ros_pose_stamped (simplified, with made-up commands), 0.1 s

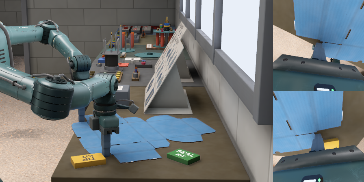R 426 -181 812, -1 0 -100, 17 -99 0, 0. L 386 175 812, -2 1 -100, 5 -100 -1, 0. Base. Camera 254 -1442 1305, 20 95 -23, 98 -21 0
right_pose: {position: {x: 0.4258, y: -0.1810, z: 0.8121}, orientation: {x: -0.996, y: -0.086, z: 0.003, w: 0.001}}
right_gripper: {position: 0.0000}
left_pose: {position: {x: 0.3857, y: 0.1746, z: 0.8122}, orientation: {x: -1.000, y: -0.024, z: 0.008, w: 0.005}}
left_gripper: {position: 0.0000}
base: {forward: 0.0000, left: 0.0000, turn_left: 0.000}

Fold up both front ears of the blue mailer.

right_pose: {position: {x: 0.4275, y: -0.1802, z: 0.8111}, orientation: {x: -0.998, y: -0.064, z: 0.004, w: 0.005}}
right_gripper: {position: 0.0002}
left_pose: {position: {x: 0.4079, y: 0.1706, z: 0.8112}, orientation: {x: -1.000, y: 0.000, z: 0.003, w: 0.000}}
left_gripper: {position: 0.0002}
base: {forward: 0.0001, left: 0.0001, turn_left: 0.000}
